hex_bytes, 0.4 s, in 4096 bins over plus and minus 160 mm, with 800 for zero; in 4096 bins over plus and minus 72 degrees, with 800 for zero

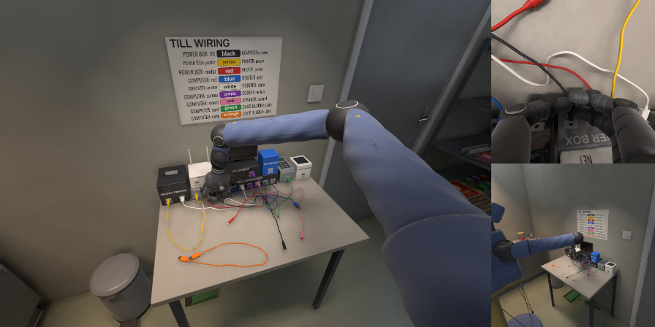R -153 667 731, -18 98 10, -95 -14 -29, 0, tips 0 -12 160, 15 2 159, -15 11 160. Base. Head -17 32. Camera 1500, 0 54 84, 100 0 0

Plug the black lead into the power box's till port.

78480E82C80A83C807FFF800800800800800800800800800800800800800800
